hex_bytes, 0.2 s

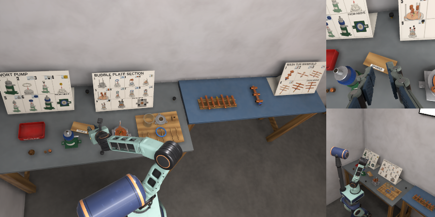R -172 1339 576, -35 74 57, 88 6 47, 26. Base. Camera 1598, 16 86 48, 98 -18 0

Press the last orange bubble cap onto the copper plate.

8455A087D9538666ADCFF800800800
